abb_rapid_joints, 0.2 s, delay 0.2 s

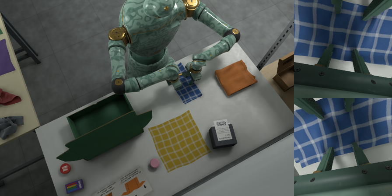R joints 113 28 -92 113 -115 92 152, 486 -38 816, 2 19 -98, 100 -7 0, 46. L joints 100 29 -78 112 122 -109 23, 493 50 815, -1 -19 -98, -100 7 -1, 46. Torso joints 137. Base. Camera 1005 -433 2210, -35 13 -93, 46 89 -5
T_ROB_R: MoveAbsJ [112.9,28.1,-92.1,113.3,-115.1,92.0,152.0], vmax, fine, tool0;
T_ROB_R: g_MoveTo 45.7;
T_ROB_L: MoveAbsJ [100.3,28.6,-77.8,111.7,121.9,-108.8,22.6], vmax, fine, tool0;
T_ROB_L: g_MoveTo 46.0;
Set_torso [136.9];
Set_base [0.0,0.0,0.0];

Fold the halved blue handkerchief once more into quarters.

T_ROB_R: MoveAbsJ [115.1,27.0,-91.7,112.5,-113.8,94.5,151.2], vmax, fine, tool0;
T_ROB_R: g_MoveTo 53.9;
T_ROB_L: MoveAbsJ [102.8,29.4,-77.6,112.3,124.6,-109.6,23.2], vmax, fine, tool0;
